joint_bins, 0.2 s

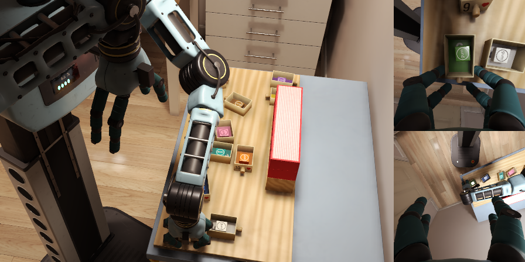R joints 131 38 -92 113 129 -98 -12, 336 -95 1312, 0 0 -100, 0 100 0, 112, tips 19 -66 131, 19 66 131, -19 66 131, -19 -66 131. L joints 52 1 -88 68 -124 87 100, 390 -21 849, -9 15 -98, 87 50 0, 45, tips 19 30 131, 19 -31 131, -19 -22 130, -19 21 130. Torso joints 831. Base. Camera 718 -492 1873, -36 56 -74, 85 53 -1

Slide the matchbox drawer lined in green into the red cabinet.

128 128 128 128 128 128 128 255 128 128 128 128 128 128 128 128 128 128 128 128 134 134 131 144 132 138 132 69 128 128 128 128 128 128 128 128 128 128 128 128 128 128 128 128
